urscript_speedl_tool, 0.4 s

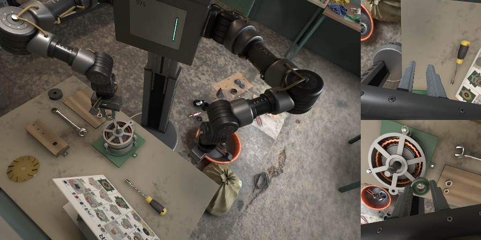R -171 794 536, 0 100 0, -99 0 10, 33. L 205 742 334, -1 100 0, -70 -1 -71, 22. Base. Camera 973, 15 81 56, 98 -18 0

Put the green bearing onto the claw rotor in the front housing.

speedl(in_tool([0.080, -0.096, -0.089, 0.00, 0.00, 0.00]), a=5) # right
rq_move(255) # right
speedl(in_tool([0.000, 0.000, 0.000, 0.00, 0.00, 0.00]), a=5) # left
rq_move(204) # left
set_base([0.000, 0.000, 0.000])
